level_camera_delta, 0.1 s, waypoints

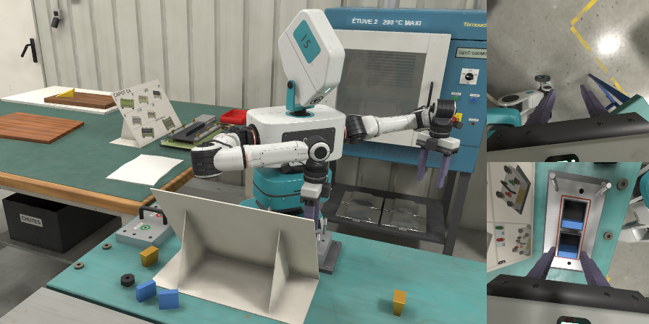R 207 644 1082, 0 100 -1, 37 1 93, 63. L 662 595 1351, 0 100 0, 56 0 -83, 64. Base. Camera 1622, 1 37 93, 100 -1 0

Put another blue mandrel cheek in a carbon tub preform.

R500488500499500501500 L500500500500501501500 B500500500
